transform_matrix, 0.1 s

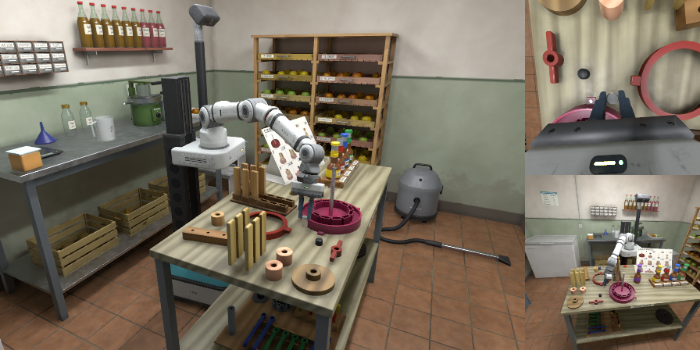R 675 -487 76, -1 -27 -96, -100 3 0, 21. Base. Camera 902 -1566 647, -32 88 -35, 94 34 0
matrix: -0.028 -1.000 -0.008 0.675 -0.962 0.029 -0.271 -0.487 0.271 0.000 -0.962 0.076; gripper: 0.021
base: 0.000 0.000 0.000

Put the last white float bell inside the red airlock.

matrix: -0.036 -0.999 -0.011 0.677 -0.962 0.038 -0.271 -0.454 0.271 0.001 -0.962 0.123; gripper: 0.019
